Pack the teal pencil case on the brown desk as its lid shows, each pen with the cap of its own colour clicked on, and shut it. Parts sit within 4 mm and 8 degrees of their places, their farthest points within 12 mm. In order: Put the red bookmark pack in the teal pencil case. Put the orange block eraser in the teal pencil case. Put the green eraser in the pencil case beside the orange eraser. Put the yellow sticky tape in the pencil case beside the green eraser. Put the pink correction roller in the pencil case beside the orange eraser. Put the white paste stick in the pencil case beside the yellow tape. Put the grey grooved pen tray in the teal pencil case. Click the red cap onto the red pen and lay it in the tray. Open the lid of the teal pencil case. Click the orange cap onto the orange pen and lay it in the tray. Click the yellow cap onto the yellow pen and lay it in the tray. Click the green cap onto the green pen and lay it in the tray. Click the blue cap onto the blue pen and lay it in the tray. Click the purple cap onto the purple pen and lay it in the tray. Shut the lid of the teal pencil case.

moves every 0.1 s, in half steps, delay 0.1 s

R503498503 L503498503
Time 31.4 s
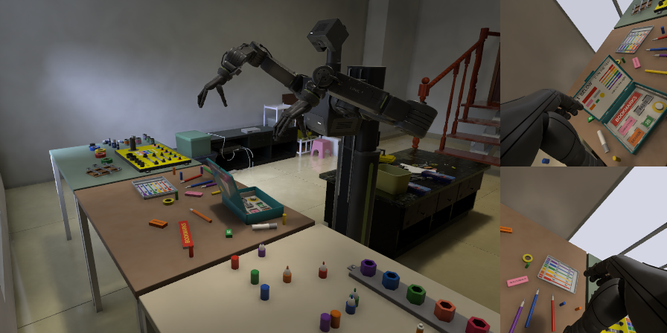C518 R464548588500600500404500473081t513490603i518589604m503590605r489590602l476588586e506499668 L534563514500600501596500528081t513510603i518411604m503410605r489410602l476412586e624546499

Lm500501500
Li498500500m500516499r500509501l500502501
Li497500500m500537488r500536496l502520506
Li496500500m501547468r502554473l505545497
Li497500500m502535463r502544457l506551473
Lr502520462l503532461
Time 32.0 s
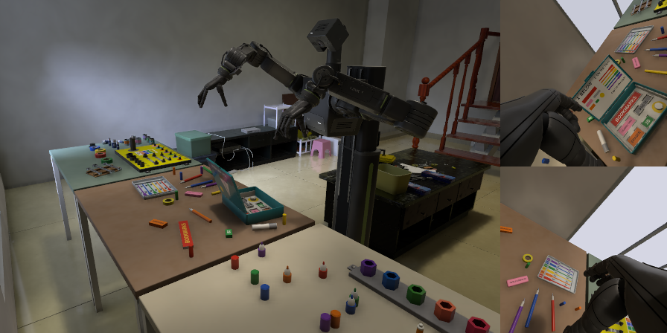C518 R464548588500600500404500473081t513490603i518589604m503590605r489590602l476588586e506499668 L534563514500600501596500528062t513510603i514411604m504460577r491464578l481458582e624546499

Lm501504489l502510471
Lm500501495l500500486
Lm500500496r500499496
Ll500499498
L500500500l500500499
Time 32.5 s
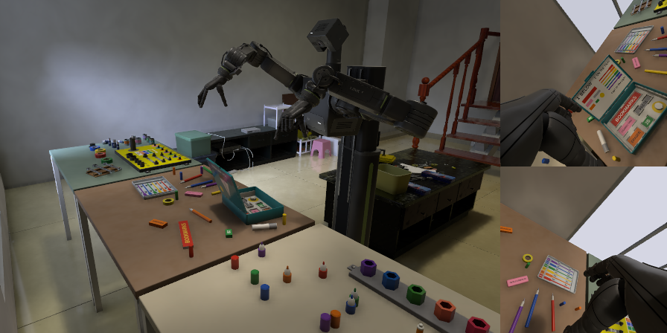C518 R464548588500600500404500473081t513490603i518589604m503590605r489590602l476588586e506499668 L534563514500600501596500528060t513511603i513412604m505464563r491466556l482467551e624546499

L499500496503498500500
L496502493505496503500
L495504488508496503500e504514502
L494506484511494504500e498520501
L492508478514494504500e496524501
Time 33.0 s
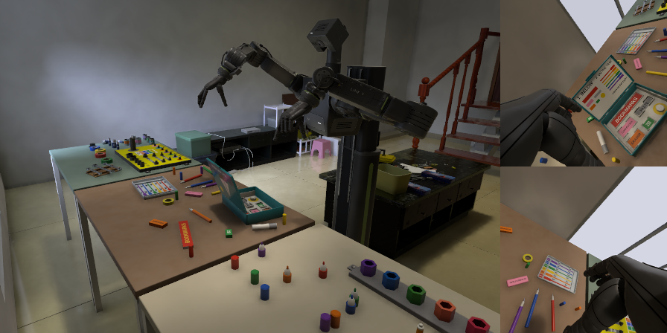C518 R464548588500600500404500473081t513490603i518589604m503590605r489590602l476588586e506499668 L533563512499600505596500529060t513511603i513412604m505464563r491466556l482468550e624547499

L489512475518492506500e497526503
L485516473519492507500e497532503
L481518474521492509500e494536502
L475522474523492509500e486544502
L469526476526492509500e480546501
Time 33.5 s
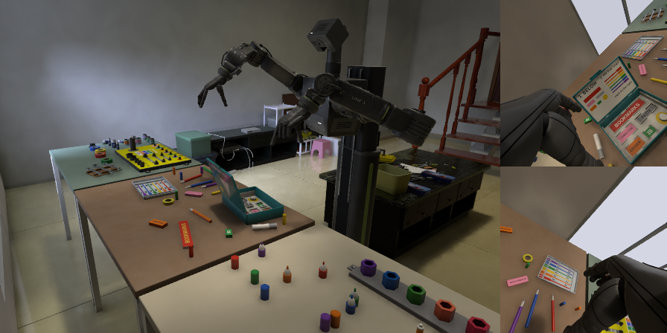C518 R464548588500600500404500473081t513490603i518589604m503590605r489590602l476588586e506499668 L530567507494598518594499534060t513511603i513412604m505464563r491466556l482468550e623554499

L460532479528494511500e474546501
L454536484529496509500e466548500
L444538490529498509500e457548500
L435538498529502509500e446548499
L424538510528504511500e436544500
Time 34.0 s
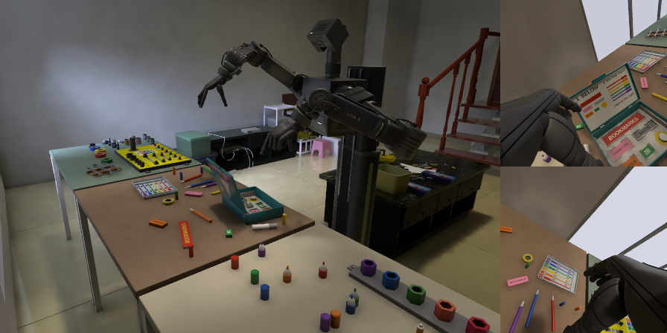C518 R464548588500600500404500473081t513490603i518589604m503590605r489590602l476588586e506499668 L520574504488592537593498536060t513511603i513412604m505464563r491466556l482468550e617563499

L415536521525508510500e428540499
L407532530521510509500e418534500
L401528538517512507500e409522499
L395520543514514507500e404508498
L393514547510514505500e401496498
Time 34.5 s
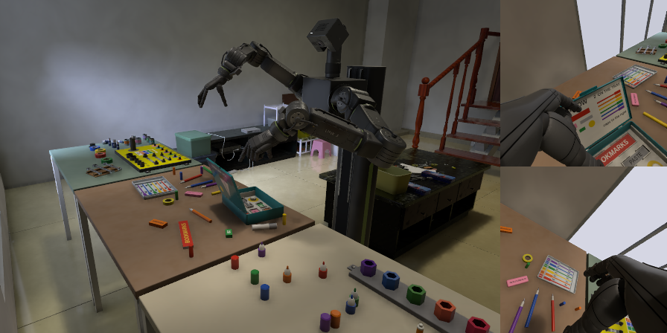C518 R464548588500600500404500473081t513490603i518589604m503590605r489590602l476588586e506499669 L502580510487585551596497529060t513511603i513412604m505464563r491466556l482468550e601569499

L394506549503514503500e399482500
L399498548495514504500e399466500
L403490544490514503500e405458503
L409484536484512503500e410444503
L417480526482508500500e417434505
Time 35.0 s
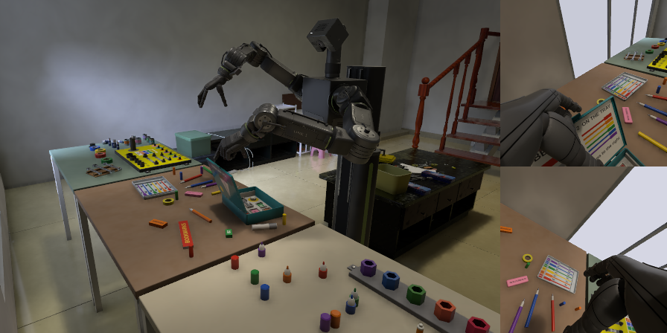C518 R464548588500600500404500473081t513490603i518589604m503590605r489590602l476588586e506499669 L482580518491586551598499520060t513511603i513412604m505464563r491466556l482468550e582563499

L425478514477504498500e424428507
L434478504476500497500e434424509
L444478493476496497500e438422511
L453478482478492495500e454420511
L461476473478488495500e459426511
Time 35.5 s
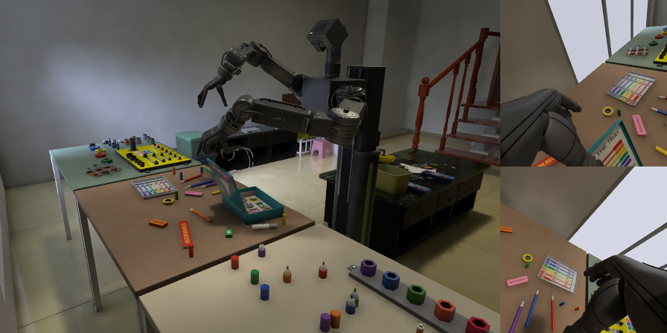C518 R464548588500600500404500473081t513490603i518589604m503590605r489590602l476588586e506499668 L469577518493592538598499519060t513511603i513412604m505464563r491466556l482468550e569548500

Re499498496 L470476465479486497500e469430513
L477474461480486496500e475436514
L483474459482484497500e479442513
L488472458483486499500e486450512
L492472460486486499500e491456511
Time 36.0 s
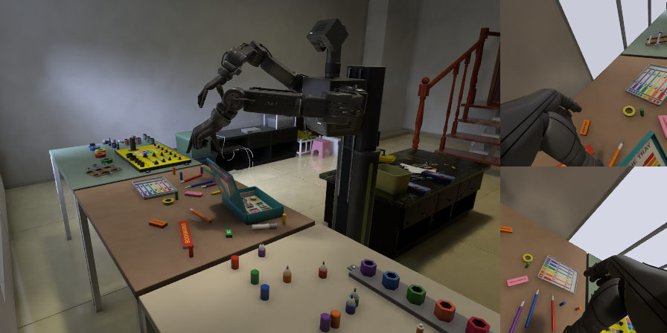C518 R464548588500600500404500473081t513490603i518589604m503590605r489590602l476588586e507499668 L464573510493596525596500528060t513511603i513412604m505464563r491466556l482468550e565536502

L494476466487488500500e492464509
L498480473e494472508
L500486484493494501500
hold
L502494499
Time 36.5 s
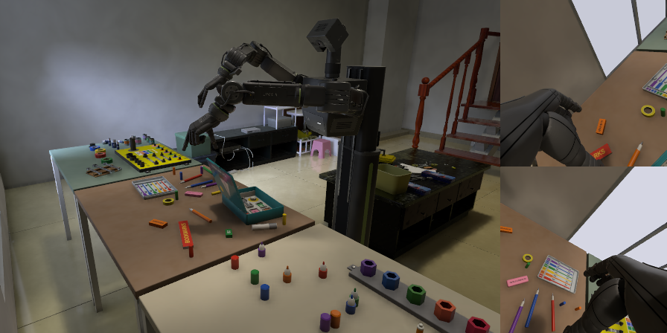C518 R464548588500600500404500473081t513490603i518589604m503590605r489590602l476588586e507499668 L463569504491598519594502534060t513511603i513412604m505464563r491466556l482468550e564530503

L501496502
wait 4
L504496505
hold
L504496505
hold
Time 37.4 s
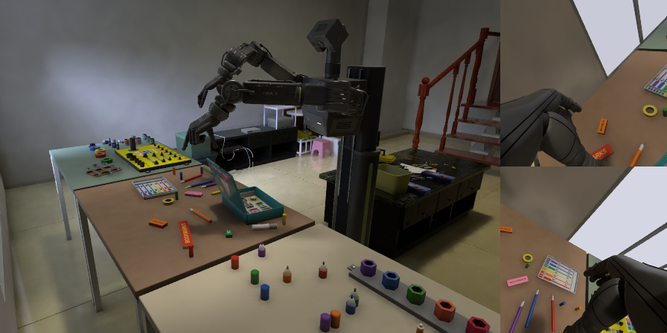C518 R464548588500600500404500473081t513490603i518589604m503590605r489590602l476588586e507499668 L463569504491598519594502534060t513511603i513412604m505464563r491466556l482468550e565530503

hold
hold
B502506499
B507518497
B512533494
L501504492 B516545492
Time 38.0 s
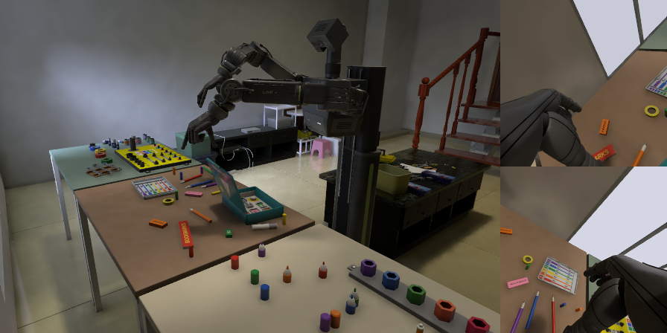C518 R464547584500600499404500474081t513490603i518589604m503590605r489590602l476588586e506499662 L461568500491598518594502533060t513511603i513412604m505464563r491466556l482468550e563530497

B519552491
B520553491
B518547491
B513537493
B508523496
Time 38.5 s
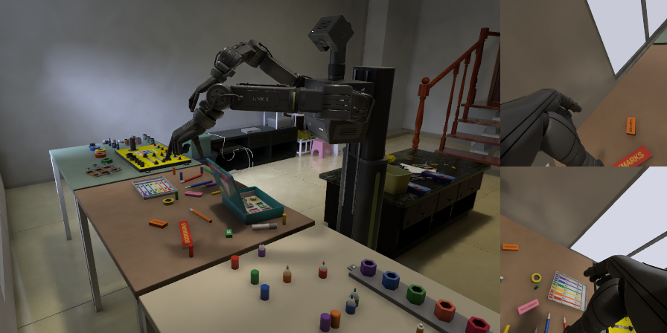C518 R460548559500600501403500477081t513490603i518589604m503590605r489590602l476588586e506499639 L455570475492598520595502530060t513511603i513412604m505464563r491466556l482468550e557530471

hold
hold
hold
hold
hold
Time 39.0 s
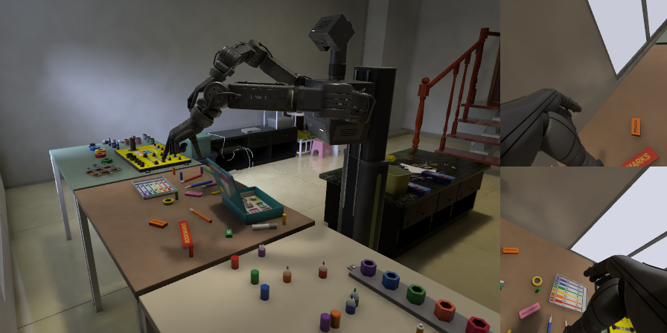C518 R460548559500600500403500477081t513490603i518589604m503590605r489590602l476588586e505499637 L455568476492598519595502530060t513511603i513412604m505464563r491466556l482468550e556530469

hold
hold
hold
hold
hold
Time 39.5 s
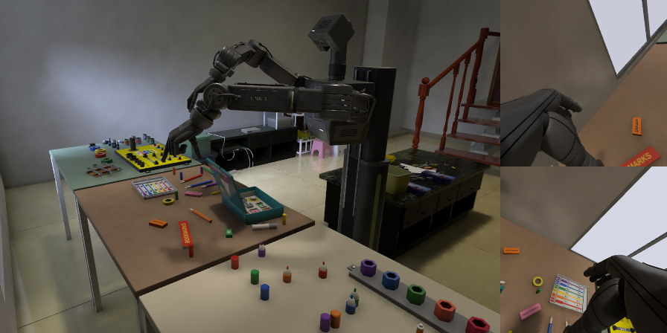C518 R460548558500600500403500477081t513490603i518589604m503590605r489590602l476588586e505499637 L455569475492598519595502530060t513511603i513412604m505464563r491466556l482468550e556530469

hold
L501512502t500499500i500501500
L503530503t500494501i500507501
L501558504t500488501i500511501
L501584504t500485501i500510500
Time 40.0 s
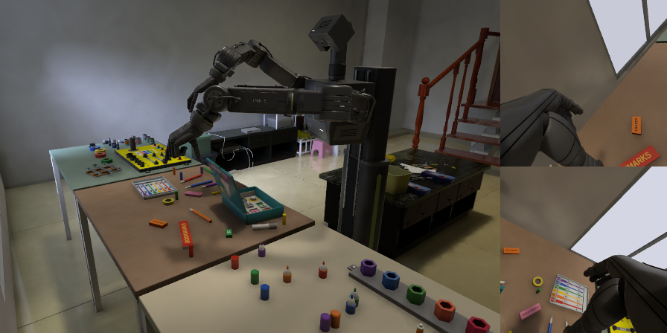C518 R460548558500600500403500477081t513490603i518589604m503590605r489590602l476588586e505499637 L455573474492598519595502530050t513504604i513420606m505464563r491466556l482468550e556532469

L498612504t500487500
L498632504t500488500i500508499e483546504
L498644504t500494500i500509500
L501648504t500495500i500505500
L503636503t499500500
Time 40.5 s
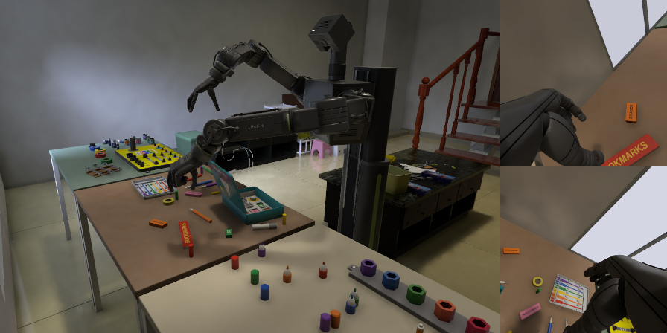C518 R460548558500600500403500477081t513490603i518589604m503590605r489590602l476588586e505499637 L454598475492598519595502530028t513489605i513433606m505464563r491466556l482468550e554541469

L503620503t500489499i500510499m500500498r500500499l501500499
L503592503t500499500i499502500m500500499r501500500l501500500
L503566503t501493499i500508499r500500499l500500499
L503538503t500504500i500496500m500500501r500500501l500499500
hold
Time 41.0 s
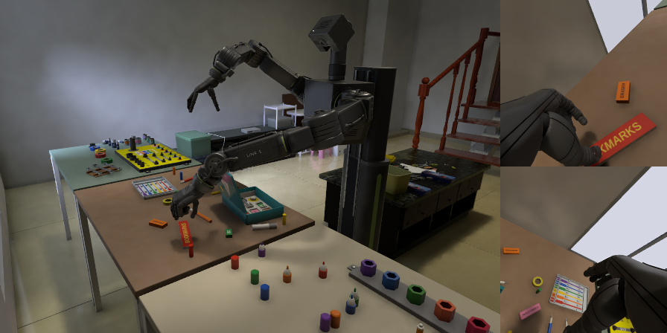C518 R460548558500600500403500477081t513490603i518589604m503590605r489590602l476588586e505499637 L454616475492598519595502530019t513483604i513439605m505464562r492466555l482467550e551549471

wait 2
Ll500501500
Lr500500499
L503500503500502500500
L501512504
L501528507
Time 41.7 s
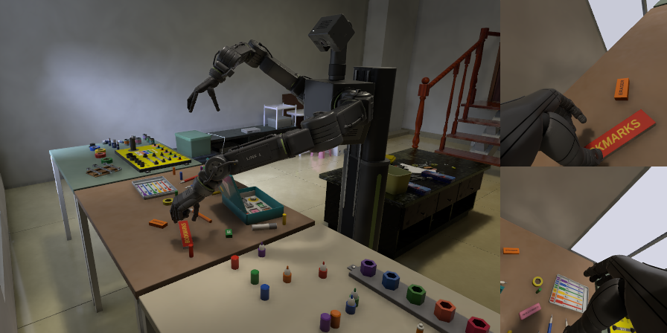C518 R460548558500600500403500477081t513490603i518589604m503590605r489590602l476588586e505499637 L454617475492598519596502530025t513487604i513435605m505464562r492466555l482468550e551550471

L499546511e482520516
L499556514
L499554514
L500546513
L501528510
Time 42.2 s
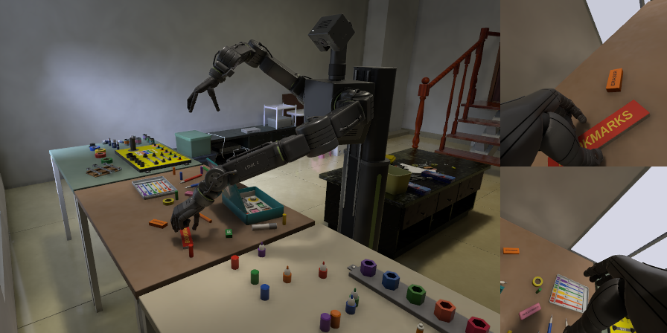C518 R460548558500600500403500477081t513490603i518589604m503590605r489590602l476588586e505499637 L453627477492598519596502529025t513487604i513435605m505464562r492466555l482468550e548554474

hold
hold
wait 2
Lt501497500i500503500
Lt501492500i500508500
Lt501498500i500502500
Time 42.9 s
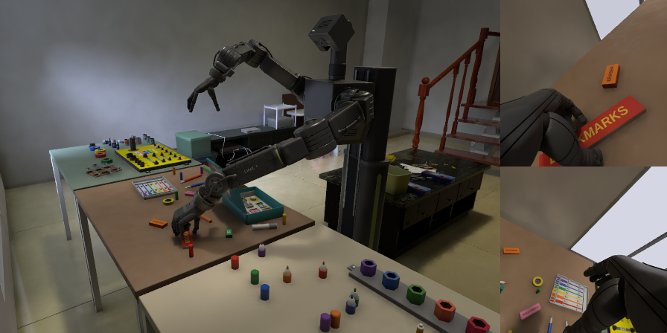C518 R460548558500600500403500477081t513490603i518589604m503590605r489590602l476588586e505499637 L454629477493598519596502529022t512486604i513438605m505464562r492466555l482468550e548555475

Lt500493499i500505499m500500499r500500499l500499499
Lt501488498i501510498m500500497r500500497l501500498
Lt501487498i501511498l501500498
Li501509498m500500497l501500498
Lt501489498i501509498m500500497r500500498l501500498
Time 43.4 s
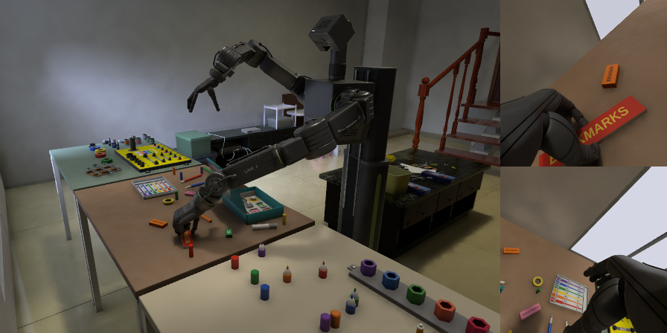C518 R460548558500600500403500477081t513490603i518589604m503590605r489590602l476588586e505499637 L453629477492598519596502529015t513480604i513442605m505464559r492466553l483467548e548555475

L501496502i501510498r500500498
L503480497t500489498m500500497r500500498l500500498
L503460495t500488498r500500498l500500498
L506430489
L510402487500498503500i501511497m500500498r500499498l500499498
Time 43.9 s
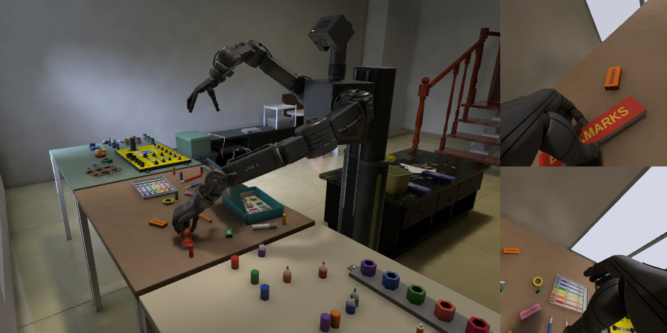C518 R460548558500600500403500477081t513490603i518589604m503590605r489590602l476588586e505499637 L454625476492598519596502529014t512479604i513442605m505464555r492467550l482467545e549553473

L521372487498496504500t501493498i501508498e541436468
Re497504497 L531350497498496507500t501496499i501505499m500499499e555428463
L547338512497496508500t501495499i501506499r499499500l500499500e567424461
L563336527497494508500t501493499i501507499
L579340548495494510500t501491498i501508498r500499499
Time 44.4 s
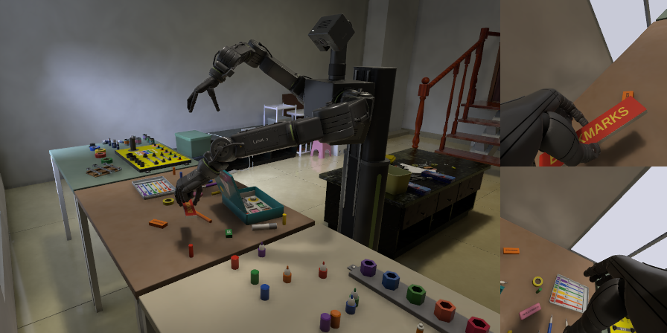C518 R460548558500600500403500477081t513490603i518589604m503590605r489590602l476588586e505499637 L459597476487598517595507532015t513480604i513442605m505463554r491465548l482466544e561540466

L593352568495494510500t501490498i501509498m500500499r500499499
L607376590494494511500t501489497i501510497l500500499
L618404609494492511500t501488497i501511497r500499499
L622446627493492514500
L620492637493492514500e536502493
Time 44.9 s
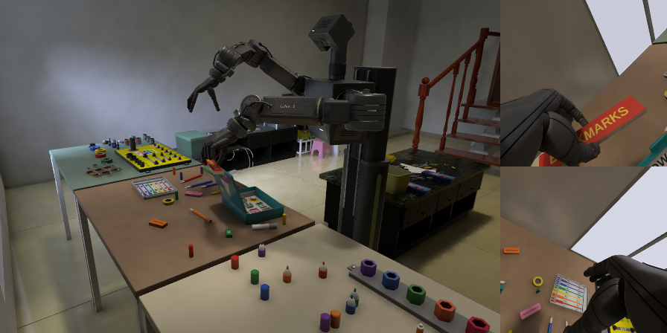C518 R460548558500600500403500477081t513490603i518589604m503590605r489590602l476588586e505499637 L479575492479597512592515536015t513480604i513442605m505463553r492464547l482465543e577535461

L606548636493492514500
L587594626493490514500
L563632607493492514500
Re497502497 L543652587495492515500e418562521
L527654562496494514500e419572528
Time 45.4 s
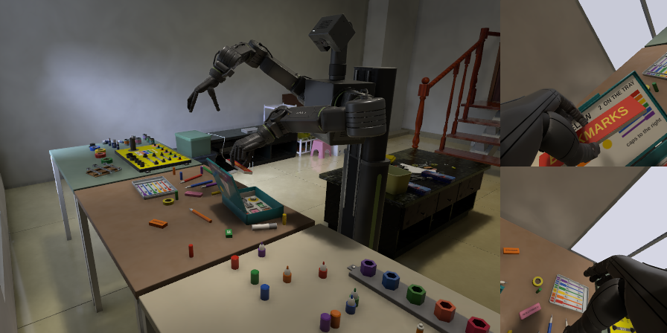C518 R460548558500600500403500477081t513490603i518589604m503590605r489590602l476588586e505499637 L494592514470595504587526541015t513480604i513442605m505463553r492464547l482465543e572541462

L515642542495494512500t500493499i501507499l500499500e428572527
L510614523t500496499i500504499r500500501l500500501
L506584513497498505500t500495499i500505499m500500501
L505550506t501493499i501507499
L503526503t500495499i501504499m500500502r500501501
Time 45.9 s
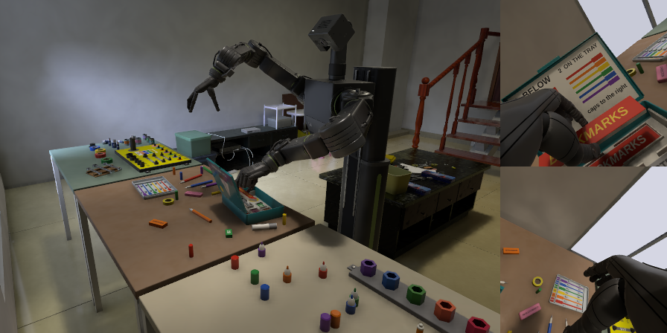C518 R460548558500600500403500477081t513490603i518589604m503590605r489590602l476588586e505499637 L496614519464593501585532543015t513480604i512442605m505463554r492464548l482465544e562552466

Ll501500501
Lr500501501
Lm500500501
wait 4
L500498500
hold
hold
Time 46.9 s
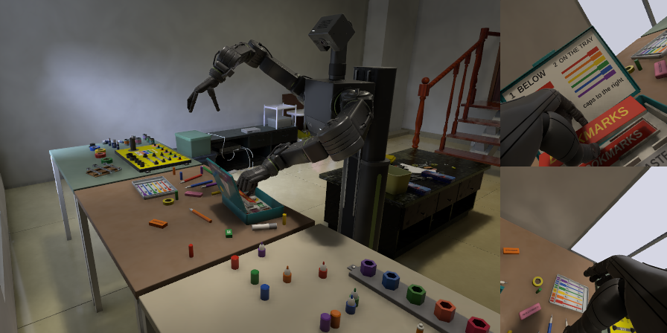C518 R460548558500600500403500477081t513490603i518589604m503590605r489590602l476588586e505499637 L496615519464593501585532543016t512480604i513441605m505463556r492465549l482465545e562553466

hold
L498512501500498503500
L497528500500496503500
L496544501
L494552500e481524514
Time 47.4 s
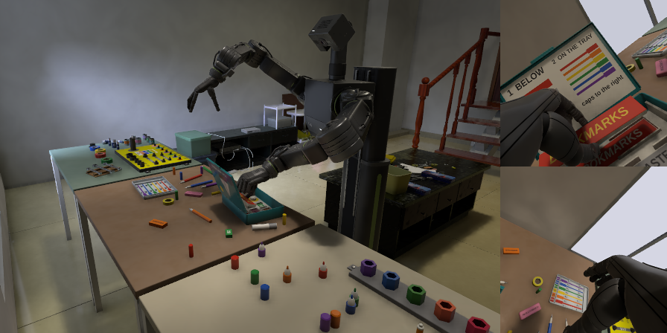C518 R460548558500600500403500477081t513490603i518589604m503590605r489590602l476588586e505499637 L495619519463593500584533544016t512480604i513441605m505463556r492465549l482465545e561555467

L496548501
L498538501
L501522502
L500512503
L500504506
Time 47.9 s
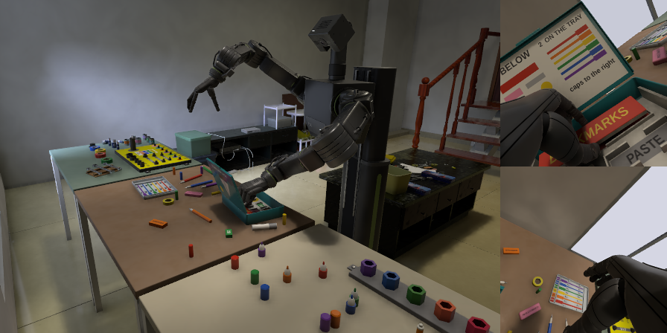C518 R460548558500600500403500477081t513490603i518589604m503590605r489590602l476588586e505499637 L495626519463593500583533544016t512480604i513441605m505463556r492465549l482465545e559558468

hold
L501502504503500503500
L503502503505500503500
L504502502
hold
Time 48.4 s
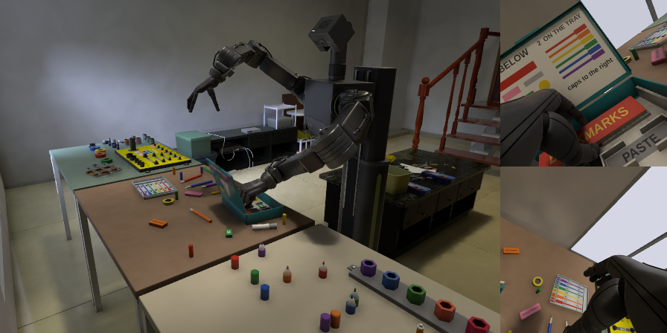C518 R460548558500600500403500477081t513490603i518589604m503590605r489590602l476588586e505499637 L494627519462592502583533545016t512480604i513441605m505463556r492465549l482465545e559559468

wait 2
Rm500499500
Ri498500500m500487500r500493501l500499501
Ri497500500m500460488r500468497l501483506
Ri496500500m501454471r501447475l505456499
Ri497500500m502465461r502455458l506448476
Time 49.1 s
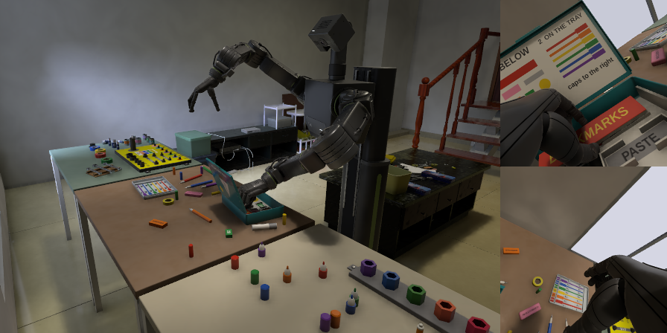C518 R460548558500600500403500477073t513490603i515589604m503561600r490568602l477577590e505499637 L495627519462592503583533545015t512480604i513441605m505463556r492465549l482465545e560559468

Rm502485469r501478462l504465460
Rl501489469
Rl500501486
Rr500500498l500500495
R498504510t500505501i500495501r500500496l501500497 L503498503t501498500i500503500
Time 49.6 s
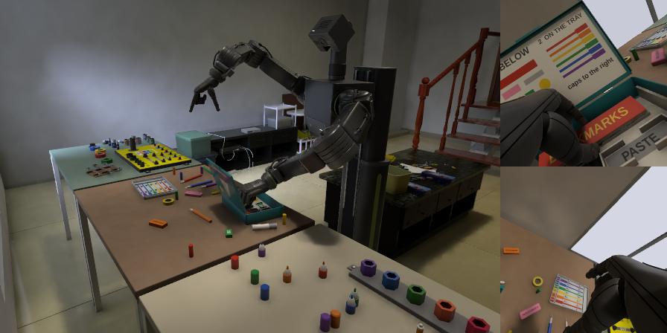C518 R460548558500600500403500477061t513489603i513589604m505537563r491534560l482533553e505499637 L495627519462592503583533545015t512480604i513441605m505463556r492465549l482465545e560559468

R491512526t500511501i500490501 L505498503t500499500i500501500
R478530551500502500500t500512501i500488501 Lt500501500i500499500
R464548578500504497500t500513500i500487500e487524559 Lt500501500
R451566606t500512500i500487500e486534576 Lt500501500
R440578626500506497500t500512500i500488500e486542588
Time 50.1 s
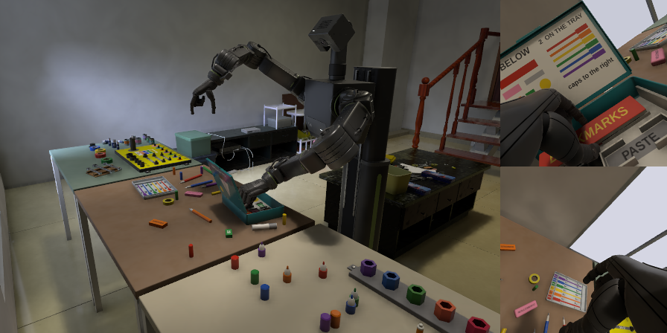C518 R456553566501600500402501478038t513504605i513573605m505537562r491534556l482533550e503502645 L495627519462592503583533545017t512481604i513439605m505463556r492465549l482465545e560559468

R434586638500506497500t500507500i500494500e490550596 Lt500501500
R433590642502506496500t501519497i501483497m500500498r500500498l500500498e493556593 L503498503
R436590640502506496500t500501500i500499500m499500500r500500499l500500499e497558585 L503498503
R439582632t500504499i500495499e500556574
R449570612500504497500t499494501i499507501m500500501l500500501e501548560 L504488502
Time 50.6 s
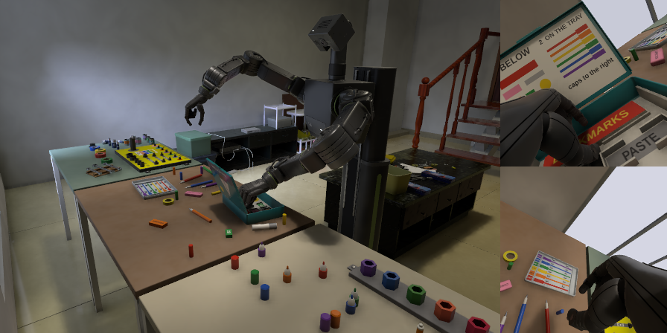C518 R443570592503600500402503482016t513519604i514559605m505537562r491534555l482533549e502513662 L495627520462592503583533545017t512481604i513440605m505463556r492465549l482465545e560559468

R461554586502504499500 L505470503
R476534558 L507448505t500501500m500500501r500500501
R488518532 L507430505i500499500m500501503r500501502l500501501
L511408498499504496500t500501500m500500504r500502503e524448479
R500502506 L520386483499510490500m500500505r500502503l501502503e552430471
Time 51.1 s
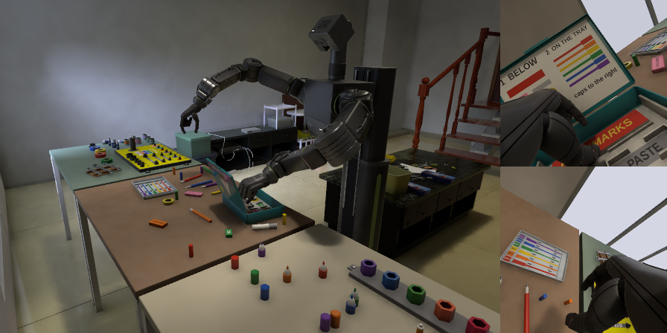C518 R436578606504600501401504483022t512515604i513564605m505537562r491534555l482533550e503517669 L496619520462592503583533545018t512482604i513439605m505463558r492466551l482466545e562555466

L526368459497516484500e593414457
L532360430496520480500r500500502l500501502
L527362403496524477500l500500502
L516366383496524477500m500500501
L491376370496526477500r500499501
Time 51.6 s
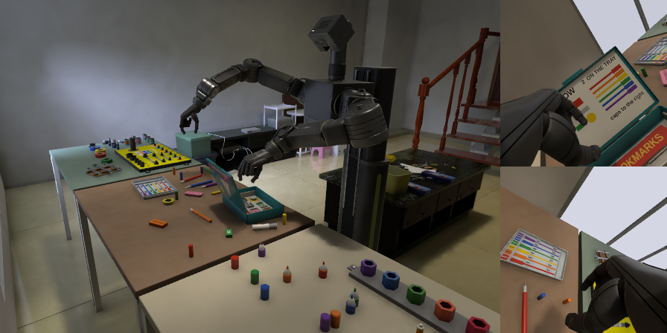C518 R436579606504600501401504484022t512515604i513564605m505537562r491534555l482533550e503518669 L501594509474596504591523535019t512483604i513439605m505463562r492467554l482468548e586541459

L462388367496526477500l500500501
L431408374495528475500r500499501
L408432390492530475500
L407466416490530477500e414456511
L426500448490526479500e420470511
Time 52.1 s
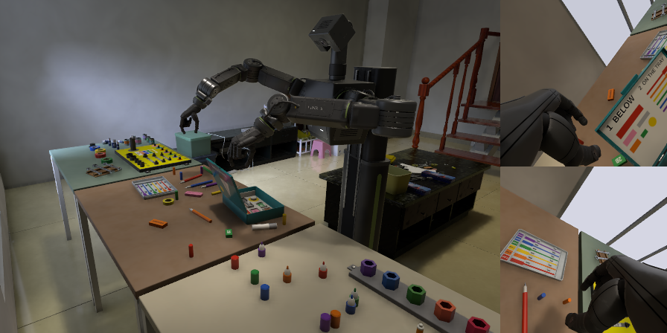C518 R436579606504600501401504484022t512515604i513564605m505537562r491534555l482533550e503518668 L489575482492600504599507515019t512483604i513439605m505463562r492466555l482468550e587536459

L452518472491518484500e438478511
L478520490
hold
L498504501497502500500
hold
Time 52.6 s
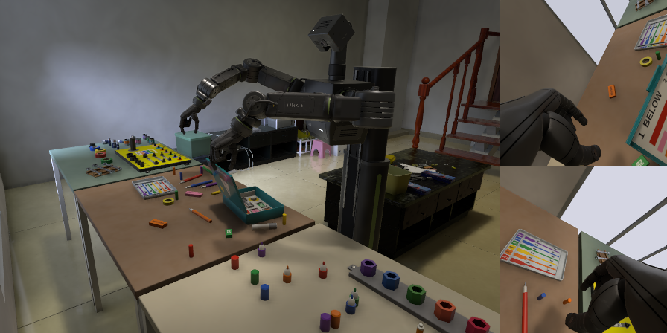C518 R436579606504600501401504484022t512515604i513564605m505537562r491534555l482533550e503518669 L483577479500600501600500507019t512483604i513439605m505463562r492466555l482468550e580533461

L501500502
hold
hold
hold
R504498502 L504500502
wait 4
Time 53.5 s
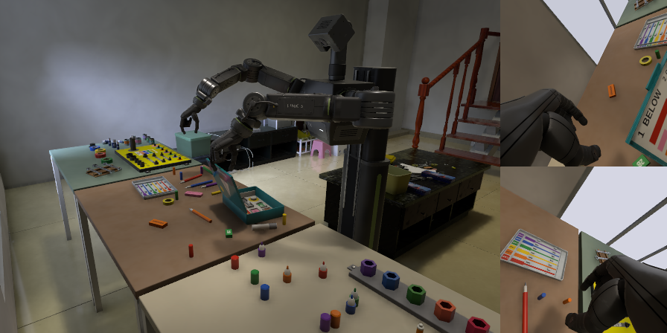C518 R436579606504600501401504484022t512515604i513564605m505537562r491534555l482533550e503518669 L483578479499600500600501506019t512483604i513439605m505463562r492466555l482468550e580533460

B500499505
B500497513
B499494523
B499491533
R503498503 B499489542
B499487550
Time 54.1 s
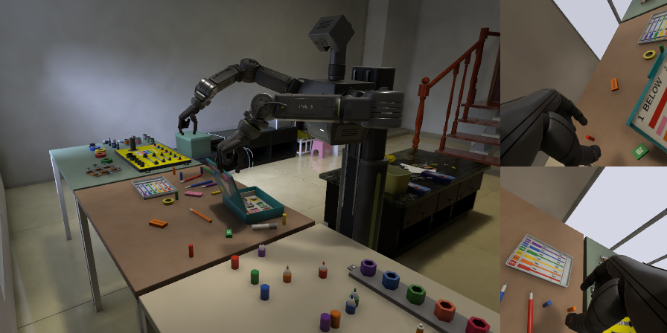C518 R435579596504600501403504476022t512515604i513564605m505537562r491534555l482533550e495518663 L492578473499600500599501514019t512483604i513439605m505463562r492466555l482468550e591533463

B499485558
B499483565
B499482571
B498481576
B498480580
